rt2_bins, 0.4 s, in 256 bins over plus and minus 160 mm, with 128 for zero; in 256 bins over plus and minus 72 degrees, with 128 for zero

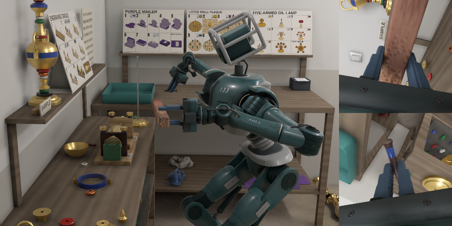R 151 -601 901, 41 -28 -87, -26 88 -40, 10. L 481 348 1020, 97 -26 0, 0 0 -100, 36. Base. Camera 901 1781 1420, -29 -92 -25, -96 30 1

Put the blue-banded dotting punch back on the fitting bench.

0 128 128 128 128 128 128 255 128 128 128 128 128 128 255 111 85 148
